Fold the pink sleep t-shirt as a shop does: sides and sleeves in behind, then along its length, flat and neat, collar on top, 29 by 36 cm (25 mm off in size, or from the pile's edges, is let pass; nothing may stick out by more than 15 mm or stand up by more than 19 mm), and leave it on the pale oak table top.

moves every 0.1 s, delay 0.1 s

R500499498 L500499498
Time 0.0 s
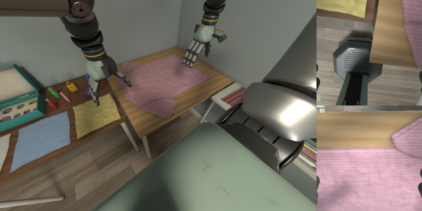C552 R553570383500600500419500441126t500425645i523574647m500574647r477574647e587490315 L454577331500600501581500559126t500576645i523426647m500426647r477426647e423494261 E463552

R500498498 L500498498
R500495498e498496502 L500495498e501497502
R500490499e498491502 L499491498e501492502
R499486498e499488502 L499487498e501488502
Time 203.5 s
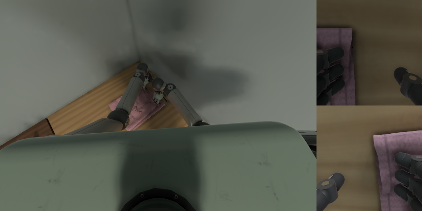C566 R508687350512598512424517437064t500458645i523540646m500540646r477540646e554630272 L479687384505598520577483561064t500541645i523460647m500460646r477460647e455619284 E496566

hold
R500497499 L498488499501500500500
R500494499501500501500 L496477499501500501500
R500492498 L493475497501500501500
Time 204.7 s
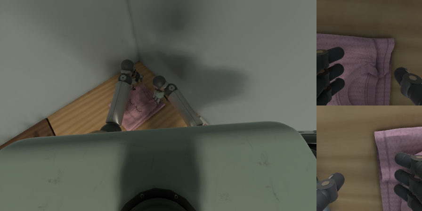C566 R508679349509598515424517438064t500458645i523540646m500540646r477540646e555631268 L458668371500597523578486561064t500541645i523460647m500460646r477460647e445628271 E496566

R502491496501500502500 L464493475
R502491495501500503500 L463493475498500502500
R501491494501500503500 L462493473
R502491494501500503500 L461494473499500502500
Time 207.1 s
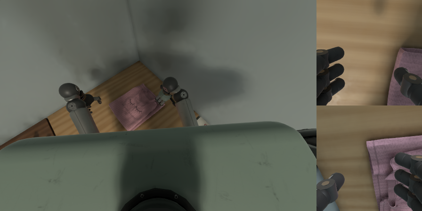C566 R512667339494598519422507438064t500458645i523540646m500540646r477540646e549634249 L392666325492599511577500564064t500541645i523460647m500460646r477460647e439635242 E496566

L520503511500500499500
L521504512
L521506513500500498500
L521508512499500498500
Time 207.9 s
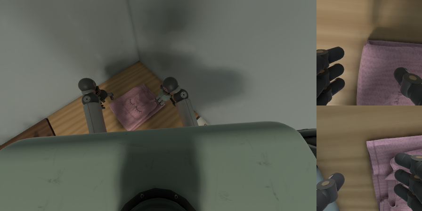C566 R512667339494598519422507438064t500458645i523540646m500540646r477540646e549634249 L410673336497600508577497564064t500541645i523460647m500460646r477460647e439634247 E496566

L517513509498500496500
L514515507498501496500
L512517506497501496500
L507518503498500497500
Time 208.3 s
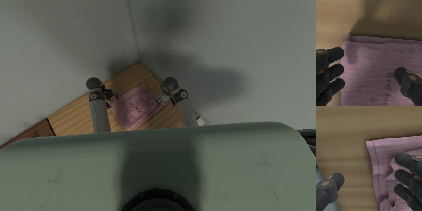C566 R512667339494598519422507438064t500458645i523540646m500540646r477540646e549634249 L417680340503600504577495563064t500541645i523460647m500460646r477460647e441634251 E496566

L502518500
L500518499
L501516499
L501509499
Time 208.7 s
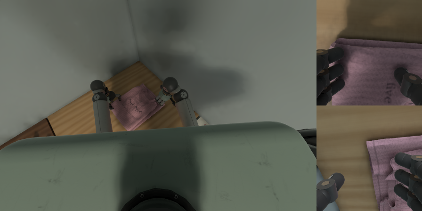C566 R512667339494598519422507438064t500458645i523540646m500540646r477540646e549634249 L417689340504600503577495564064t500541645i523460647m500460646r477460647e442634251 E496566

hold
hold
hold
L500501499
L500503499
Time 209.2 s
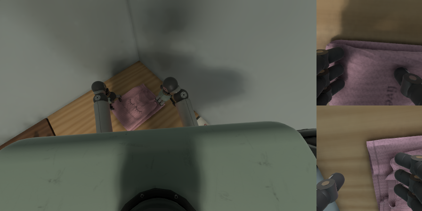C566 R512667339494598519422507438064t500458645i523540646m500540646r477540646e549634249 L417689340504600503577495564064t500541645i523460647m500460646r477460647e442634251 E496566

L500503499i500499500
L501503499
hold
Lm500501500
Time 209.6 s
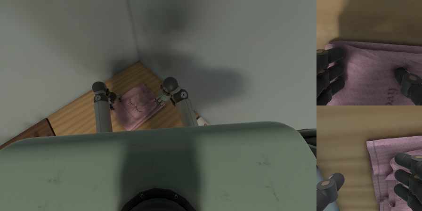C566 R512667339494598519422507438064t500458645i523540646m500540646r477540646e548634249 L417690340504600503577495564064t500541645i523460647m500460646r477460647e441634251 E496566

L500502499
hold
Lr500499500
hold
Lm500501501
L501500499
L500494498
L500488497
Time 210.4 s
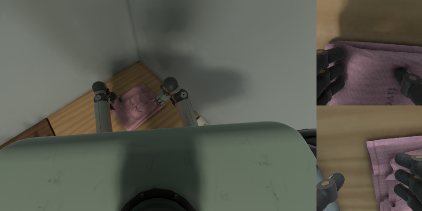C566 R512667339494598519422507438064t500458645i523540646m500540646r477540646e548634249 L417689340504600503577495564064t500541645i523460647m500460647r477460647e441634251 E496566

L501484497
L503482495m500499500
L506483490
L510485486e508501490
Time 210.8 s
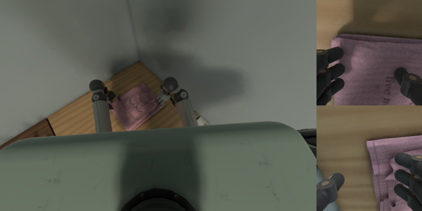C566 R512667339494598519422507438064t500458645i523540646m500540646r477540646e549634249 L418682338504600503577495564063t500541645i523460647m500460647r477460647e443634249 E496566

L512491484e509501487
L512496484e507501485
L513499484
L512501485
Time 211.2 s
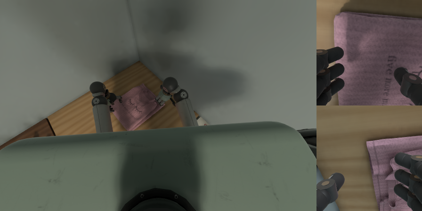C566 R512667339494598519422507438064t500458645i523540646m500540646r477540646e549634249 L423680332504600504577495564064t500541645i523460647m500460647r477460647e445635244 E496566

L511502487
L509501489
L505501493
hold
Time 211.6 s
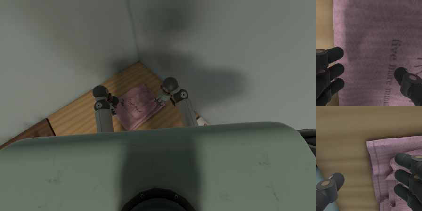C566 R512667339494598519422507438064t500458645i523540646m500540646r477540646e549634249 L427681327504600503577495564064t500541645i523460647m500460647r477460647e447635237 E496566

hold
hold
L501502499
L501506498501500499500
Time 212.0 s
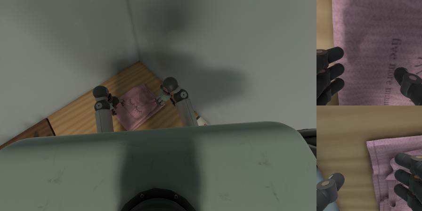C566 R512667339494598519422507438064t500458645i523540646m500540646r477540646e549634249 L427681327504600503577495564064t500541645i523460647m500460647r477460647e447635237 E496566

L501510498
L502512498502500499500
L502512498502500498500
L501512498
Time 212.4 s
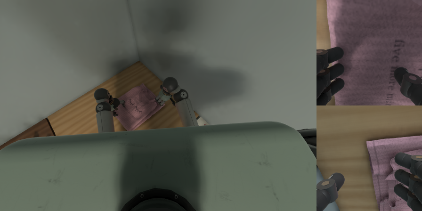C566 R512667339494598519422507438064t500458645i523540646m500540646r477540646e549634249 L428687326507600505577491563064t500541645i523460647m500460647r477460647e450635236 E496566

L501510498501500499500
L501506498501500499500
L501497499
L501488499i500501500
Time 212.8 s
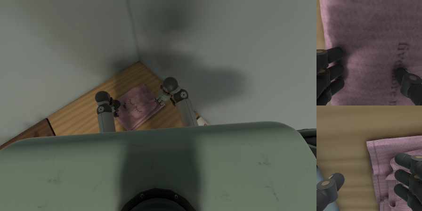C566 R512667339494598519422507438064t500458645i523540646m500540646r477540646e549634249 L428690326508599506577490563064t500541645i523460647m500460647r477460647e451634236 E496566

L500484499
L502484498
L509489490
L517495480501500500500
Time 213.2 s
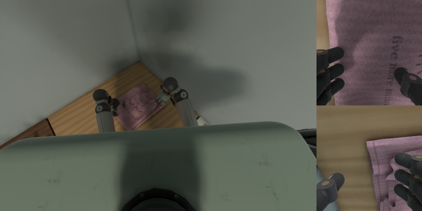C566 R512667339494598519422507438064t500458645i523540646m500540646r477540646e549634249 L429684325508599507577490563064t500541645i523460647m500460647r477460647e452634236 E496566

L521497475
L522497475501500501500
L519498479
L514500483
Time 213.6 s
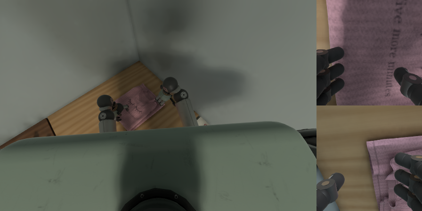C566 R512667339494598519422507438064t500458645i523540646m500540646r477540646e548634249 L437683315507599508577490563064t500541645i523460647m500460647r477460647e453633224 E496566

L508504490
L503509496
L501516499
L501519500
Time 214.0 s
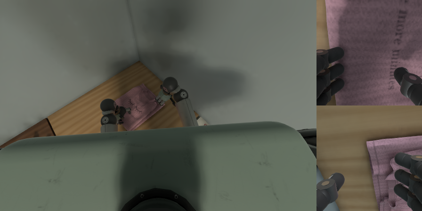C566 R512667339494598519422507438064t500458645i523540646m500540646r477540646e548634249 L440686312507599508577490563064t500541645i523460647m500460647r477460647e453632218 E496566

L501507499
L500491499
L500485499e504500502
L502485498
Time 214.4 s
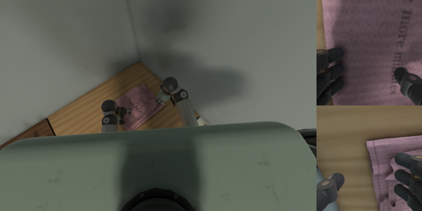C566 R512667339494598519422507438064t500458645i523540646m500540646r477540646e549634249 L440687312507599508577490563064t500541645i523460647m500460647r477460647e453632218 E496566

L509489491501499500500
L515494483501499501500
L519497478501500501500
L520498477501501501500
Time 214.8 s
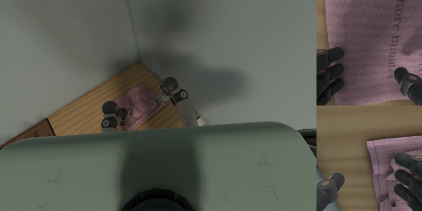C566 R512667339494598519422507438064t500458645i523540646m500540646r477540646e548634249 L446683306506599509577490563064t500541645i523460647m500460647r477460647e450630210 E496566

L518498481501500501500
L514500486501500501500
L508504492501500500500
L503509496
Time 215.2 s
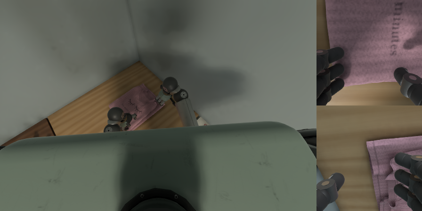C566 R512667340494598519422507438064t500458645i523540646m500540646r477540646e549634249 L452683300504599511577490563064t500541645i523460647m500460647r477460647e442628203 E496566

L501516499
L501518499
L501506499
L500492499r500501500
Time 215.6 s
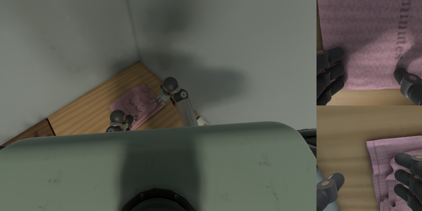C566 R512667339494598519422507438064t500458645i523540646m500540646r477540646e548634249 L452689299505599511577490563064t500541645i523460647m500460647r477459647e442628203 E496566

L500485499
L500484500
L501483504
L502481508501500501500
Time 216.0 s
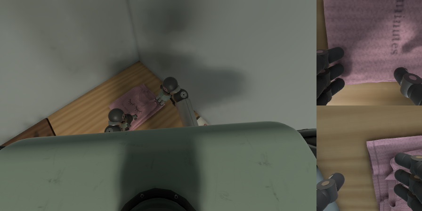C566 R512667339494598519422507438064t500458645i523540646m500540646r477540646e548634249 L452683300505599511577490563064t500541645i523460647m500460647r477460647e443628203 E496566

L502481513
L501481517501500501500e501507519
L501482521
L500485523501500501500
